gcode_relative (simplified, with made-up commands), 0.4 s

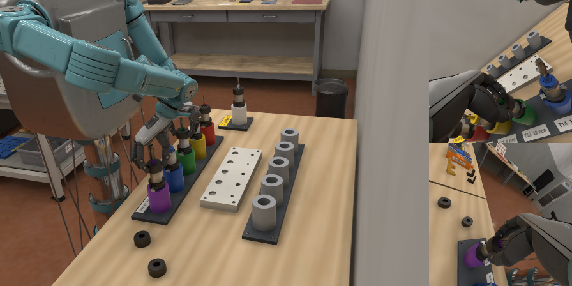R 323 -195 154, 0 0 -100, -71 -71 0, 36, tips 15 20 125, 25 71 126, 6 71 126. L 324 5 155, 1 -1 -100, -97 -23 0, 36, tips 14 -20 125, 24 -70 126, 7 -71 126. Base. Camera 805 -1007 702, -31 83 -47, 95 32 -6

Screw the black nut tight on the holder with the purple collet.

T1 G91 G1 X0.4 Y0.0 Z-0.1 A0.1 B-0.1 C0.3 S19.1
T1 M100 (thumb) 2.8 26.3 -9.0
T1 M100 (index) -2.1 -12.2 -4.1
T1 M100 (middle) -1.1 -10.6 -4.1
T2 G91 G1 X0.0 Y0.0 Z0.0 A0.0 B0.0 C0.0 S19.2
T2 M100 (thumb) 3.2 -25.7 -9.3
T2 M100 (index) -1.8 11.5 -3.7
T2 M100 (middle) -1.1 11.7 -5.3
